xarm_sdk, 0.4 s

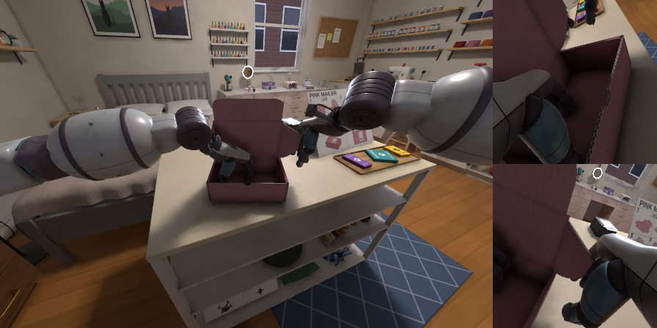R 766 -162 915, 11 20 -97, 99 0 11, 41, tips 22 28 153, 30 90 155, 6 88 155. L 737 42 822, 1 0 -100, -68 73 -1, 82, tips 21 -6 153, 30 -109 155, 6 -109 154. Base. Head 1 32. Camera 285 1 1181, 85 2 -53, 2 -100 0
right.set_servo_cartesian([766.2, -162.3, 914.8, 173.7, -11.5, 91.2])
right.set_gripper_position(291)
right.move_thumb(21.7, 28.1, 153.4)
right.move_index(30.0, 90.4, 155.2)
right.move_middle(6.1, 87.9, 154.5)
left.set_servo_cartesian([736.9, 41.5, 822.5, -179.5, 0.6, -137.0])
left.set_gripper_position(589)
left.move_thumb(21.2, -6.4, 153.0)
left.move_index(29.9, -109.2, 154.8)
left.move_middle(5.9, -109.3, 154.4)
base.move(0.0, 0.0, 0.0)
head.move(1.1, 32.0)

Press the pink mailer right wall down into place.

right.set_servo_cartesian([744.0, -129.3, 903.2, 161.4, -12.1, 94.0])
right.set_gripper_position(277)
right.move_thumb(21.8, 27.9, 153.4)
right.move_index(29.7, 86.4, 154.2)
right.move_middle(6.1, 87.8, 154.4)
left.set_servo_cartesian([737.2, 43.2, 803.3, -179.0, 0.3, -136.9])
left.set_gripper_position(565)
left.move_thumb(22.3, -9.3, 154.0)
left.move_index(29.9, -108.9, 155.0)
left.move_middle(6.5, -108.5, 155.2)
base.move(-0.1, 0.0, 0.0)
head.move(1.2, 32.0)
